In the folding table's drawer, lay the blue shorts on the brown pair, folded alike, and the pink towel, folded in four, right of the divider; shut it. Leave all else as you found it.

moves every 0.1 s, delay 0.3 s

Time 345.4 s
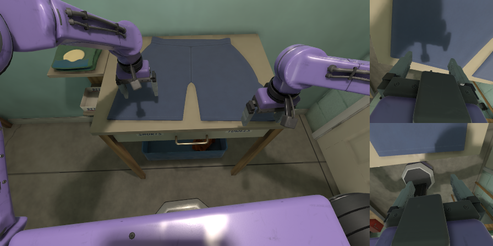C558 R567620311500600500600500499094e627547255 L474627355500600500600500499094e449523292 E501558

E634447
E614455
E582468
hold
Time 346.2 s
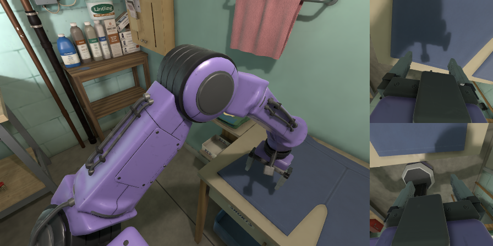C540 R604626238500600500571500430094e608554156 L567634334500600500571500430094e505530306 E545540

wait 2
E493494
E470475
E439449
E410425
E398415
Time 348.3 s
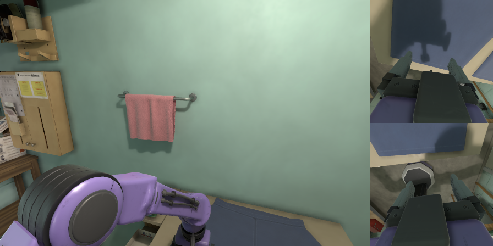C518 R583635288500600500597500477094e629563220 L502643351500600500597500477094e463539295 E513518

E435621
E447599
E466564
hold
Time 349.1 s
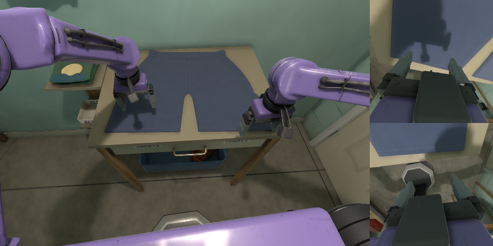C558 R555620321500600500599500514094e623547274 L457627350500600500599500514094e441523284 E492558

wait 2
B494500500
B482500500
B467500500
B454500500
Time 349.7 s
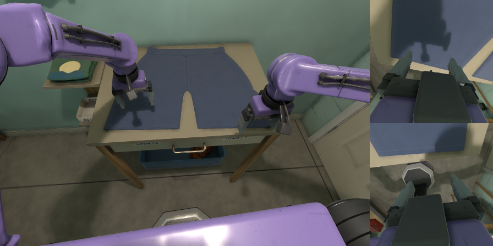C558 R555620320500600500599500514094e623547273 L457628350500600500599500514094e441523283 E492558

B445500500
B439500500
B437500500
B438500499
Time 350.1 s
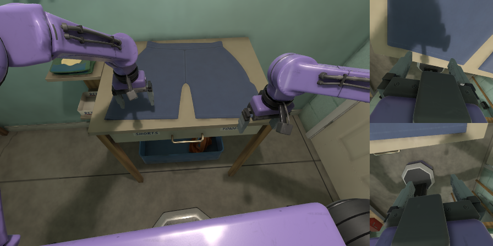C558 R555619321500600500599500514094e622547274 L456627350500600500599500514094e441523284 E492558

B442500499
B450500500
B462500500
B475500500
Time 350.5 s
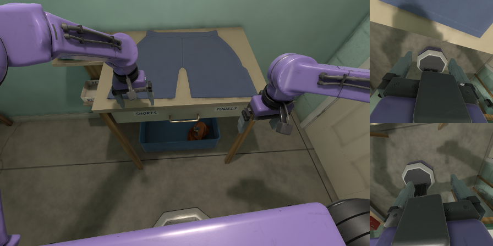C558 R555619321500600500599500514094e622547274 L456627350500600500599500514094e440523284 E492558

hold
hold
hold
R493507507503495497496 L492499499500501500500 B499500500
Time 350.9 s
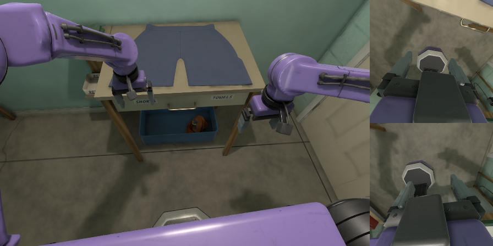C558 R555619321500600501599500514094e622547275 L456627350500600500599500514094e440523284 E492558

R486511511508490494493 L485495495500503500500
R480515515511485492500 L478492493500504500500
R477517518511484491496 L476494495500504500500
R477518520510484491500 L476495497500504500500
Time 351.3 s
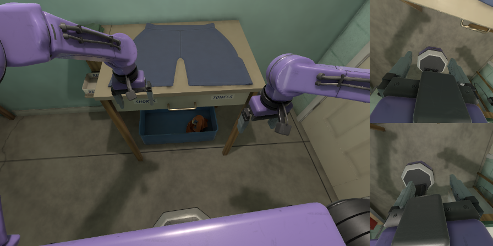C558 R553621322503600504598496519087e619544277 L454627349500600500599500513094e439523283 E492558

R477518519511484492496 L477494496500504500500
R478517518511484492500e468494530 L478493494500504500500
R477516517511483492496 L478493494500504500500
R477516518511484492500 L477494494500504500500
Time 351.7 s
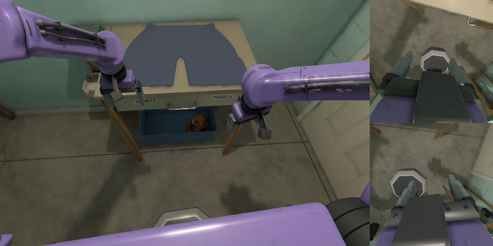C558 R546627329512598517592482535079e609538288 L446625348500600500600500508094e434520280 E492558

R476517519511484492497 L477494495499504500500
R476517519512484492500 L477494495499504500500
R476516518512484492496 L477493495500504500500
R477516518511484492500e465508522 L477493495500504500500
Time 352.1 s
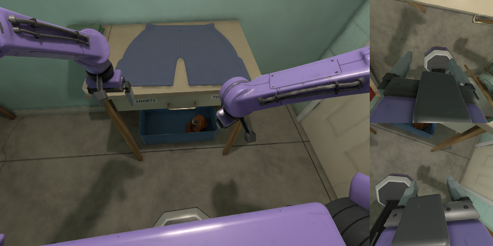C558 R538633335517593532581468549072e596536298 L438622346500600500600500503094e429518278 E492558

R476516518511484492496e466511521 L477494495500504500500
R476516519511484491500 L478494495500504500500
R476516519511483491497 L478494495500504501500
R476516518511483491500 L477494495500504501500
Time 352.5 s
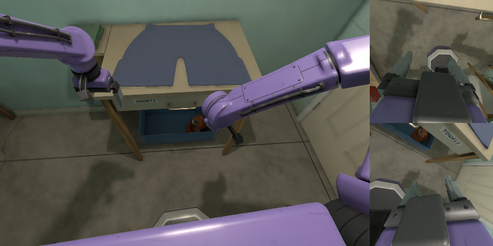C558 R530639342518586548567453558064e584538307 L431620344501600500600499498094e424517276 E492558

R476515517511484492496 L477494495499504500500
R475515517511484492500 L478493495499504500500
R475515518511484492496 L477493495500504500500
R475516518511484492500e471520509 L477494495500504500500
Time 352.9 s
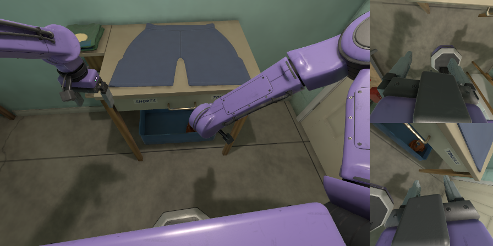C558 R521645348517577562549439563057e571543312 L423618342500600500600500493094e419516273 E492558

R476516517511484492497e474522508 L477494495500504500500
R475516517511484491500e474523507 L478494495500504500500
R475515517511484491496 L478493495500504500500
R475515517511484491500 L478493495500504500500
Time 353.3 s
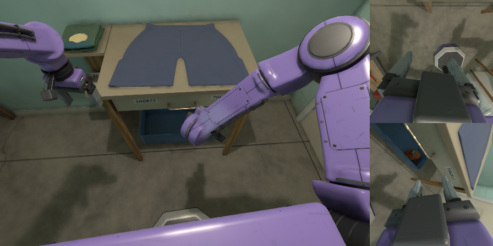C558 R513650354511567574530427561050e561549315 L415616341500600500599500488094e414516270 E492558

R475515517511484492496 L477494495500504501500
R475516516511484492500 L477494495500504501500
R476515515510485492500 L479494495500504500500
R483510510507489494500 L485495497
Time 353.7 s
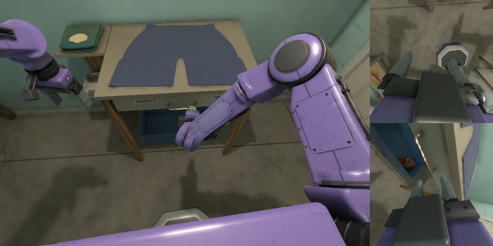C558 R504656360502556583510417555042e551557317 L407614339500600500599500483094e410516267 E492558

hold
hold
hold
hold
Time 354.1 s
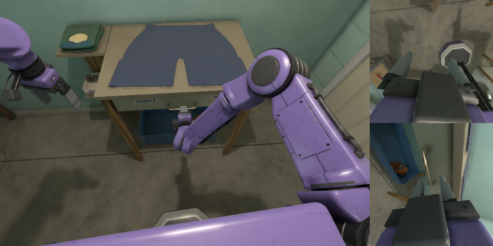C558 R497660364494548588497412547042e545563316 L401612338501600500598499480094e407516265 E492558

hold
hold
R500506506500500500497
R500512512500500500496
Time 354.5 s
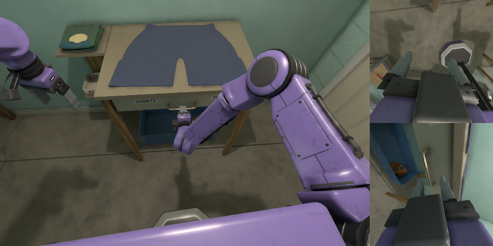C558 R497660364494548588497412547042e545563316 L401612338500600500598500480094e406516265 E492558

R499516517
R499516518
R499516518500499500500
R499515518 L500500499
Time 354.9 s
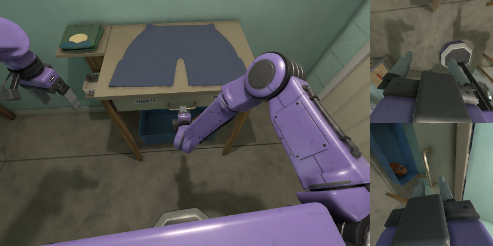C558 R497663368494547588496412547038e544566317 L401612338500600500598500480094e406516265 E492558

R499514518
R499513519500500500497
R499513520
R499511520
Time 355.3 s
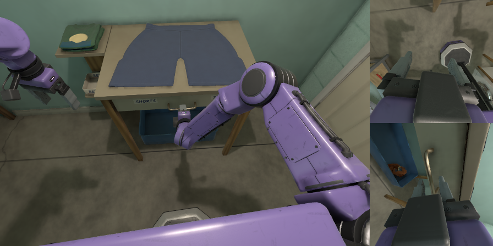C558 R497669374493547588496412547038e542571316 L401612338500600500598500480094e406516265 E492558

R499507514
R499503506
hold
R500500500500500500465
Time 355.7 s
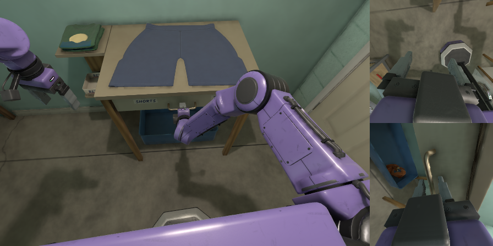C558 R496673381494547588496412547035e541576316 L401612338500600500598500480094e406516265 E492558

hold
hold
hold
hold
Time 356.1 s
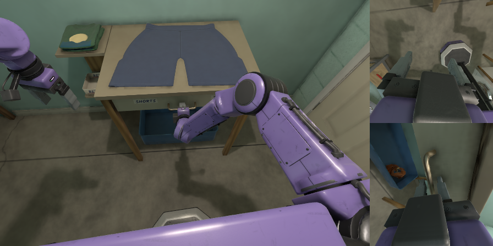C558 R496673381494547588496412547009e541576316 L401612338500600500598500480094e406516265 E492558

hold
R501501495
R501501490e505499501
R501501485
R501501479
R502501473
R502501468
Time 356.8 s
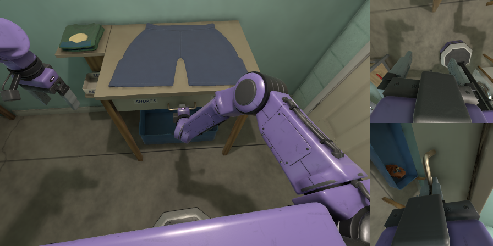C558 R496673380494547588496412547010e542575315 L401612337501600500598499480094e407516264 E492558

R503501464
R503501463
R503501462
R503500462e504501501
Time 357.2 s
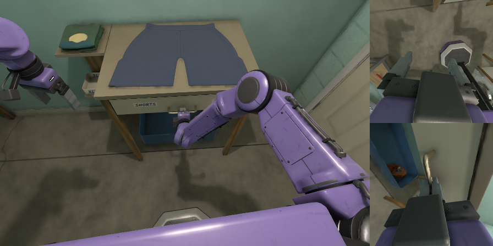C558 R497673373494547588496412547010e542574316 L401612337500600500598499480094e407516264 E492558

R503500462
R503500463
R503500463
R503500462
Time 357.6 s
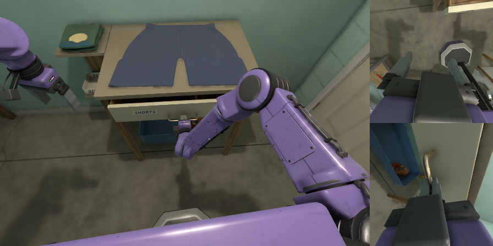C558 R498672362494547588496412546010e543574316 L401612337501600500598499480094e407516264 E492558

R503500462
R503500462
R503500462
R503500462e503509500
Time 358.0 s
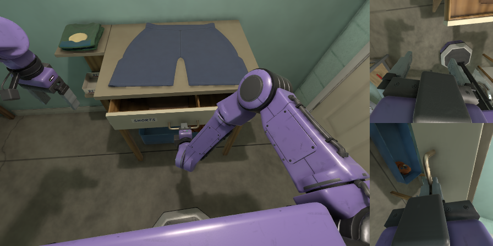C558 R498672351494547588496412547010e543575316 L401612337501600500598499480094e407516264 E492558

R503500462e501511499
R504500462e501511499
R504500462e498511498
R504500462e499512498
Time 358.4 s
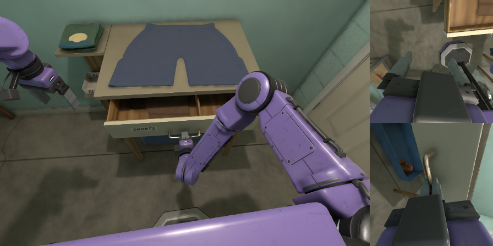C558 R499672340494547588496412546010e543578315 L401612337501600500598499480094e407516264 E492558

R504500462e499513498
R503500464e501514498
R503500473e499510498
R502500483e500505499
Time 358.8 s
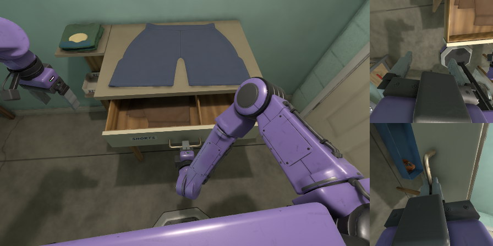C558 R500673329494547588496411546010e543582315 L401612337501600500598499480094e407516264 E492558

R501500491499499501500
hold
hold
R502500490
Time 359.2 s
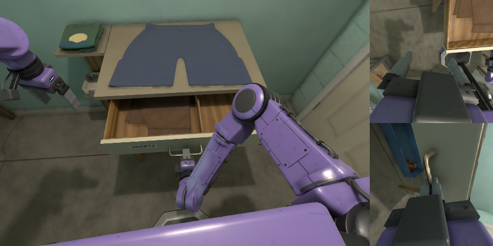C558 R501673323494547588496412547010e542584315 L401612338500600500598500480094e407516264 E492558

R502500487
R502500484
R502500484
R502500486
hold
